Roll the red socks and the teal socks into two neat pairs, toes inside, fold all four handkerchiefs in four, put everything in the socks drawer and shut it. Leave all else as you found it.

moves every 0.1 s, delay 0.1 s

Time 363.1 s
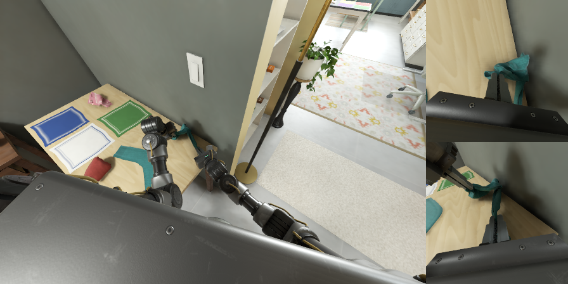C555 R477670356451537579585500553004e556637256 L439666378514589544589469533003e456639283 E515555

R497500496 L480505510500513506500
R497500496 L479505510500513506500
R497500496 L477505510500514506500
R496499496e500500501 L477505509500514506500
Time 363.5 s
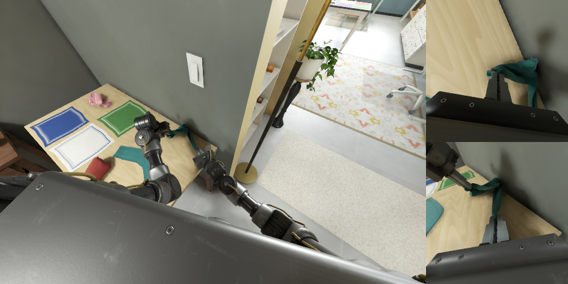C555 R476670355451537579585500553004e555637256 L430669383515590541596477515003e453636291 E515555

R496500495e502499503 L479504509500512506500
L488502505500508503500
hold
L500499499
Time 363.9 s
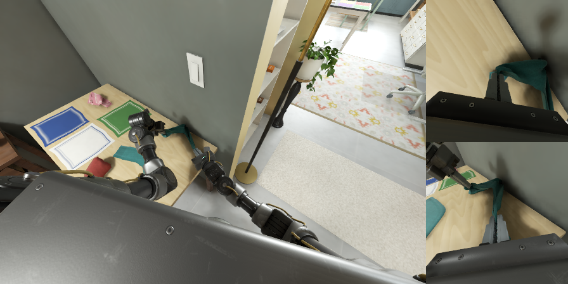C555 R474670354451537579585500553004e555637256 L424670385516591539598482503003e449634295 E515555

L500499499501499501500
hold
L500500499500500500500
hold
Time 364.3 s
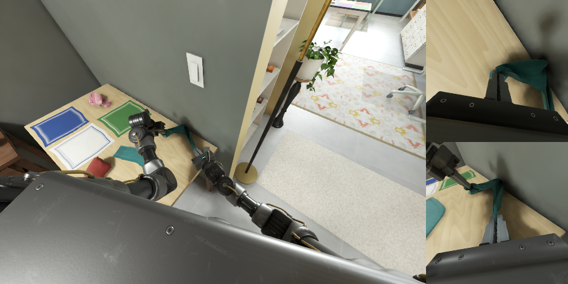C555 R474670354451537579585500553004e555637257 L424670385515590540598482504003e449635295 E515555

hold
hold
R500499498
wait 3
Re506498507 Le503501498
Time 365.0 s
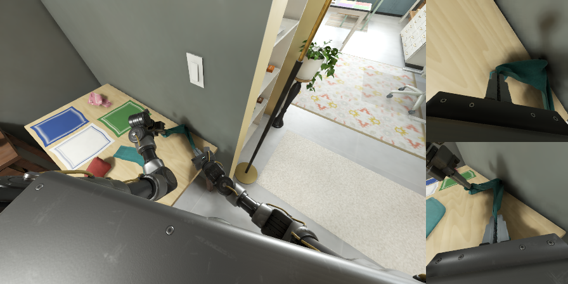C555 R474670354451537579585500553004e555637257 L424670385515591540598482504003e449635295 E515555

Re512495514
Re514493517
R501500499e513492517 L500499500500500501500
R503500500499499497500e512492517 L503499496
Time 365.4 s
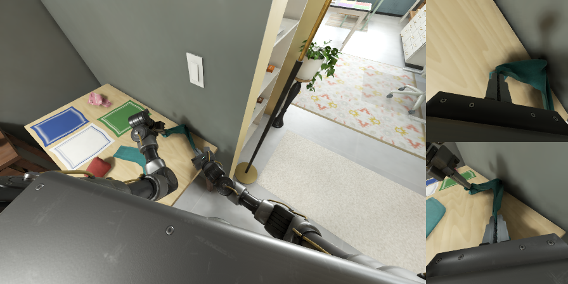C555 R474670354451537579585500553004e560634263 L424670385515591540598482504003e449635295 E515555

R508500502498498491500e512492516 L509499490
R511499504496498488500 L514499486
R513499505496498487500 L514499485
R513499505496497486500 L514500484
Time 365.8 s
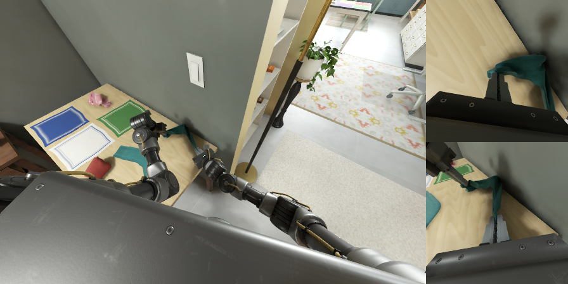C555 R477670356454546576583492555004e564631269 L428670381515591540598483504003e453637290 E515555

R513500505495497486500 L514500485
R512500506494498486500 L512500487
R511501506493500485500 L509499489
R509501506491502484500 L506499491
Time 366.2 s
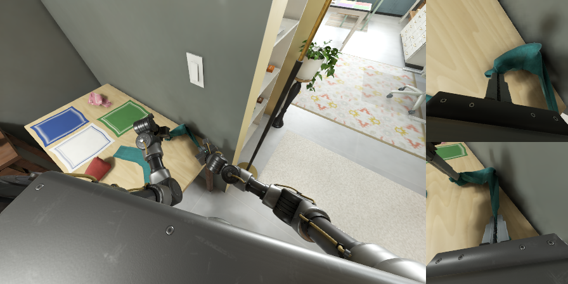C555 R482670359461559571579481559004e565627275 L433670375515591540598483504003e456638284 E515555

R509501506491503483500 L506500492
R508501505491502484500 L505500493
R509501505491502484500 L506500492
R510500506491502484500 L506500492
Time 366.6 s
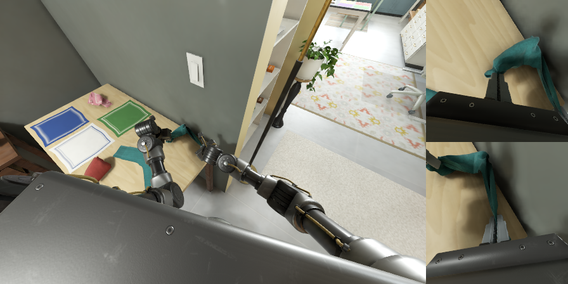C555 R486671361479574563575471559004e558623280 L435670372515591540598482504003e457639281 E515555

R509500506491502484500 L506500492
R507499504493502488500 L504500494
R503500501496502494500
L501499499
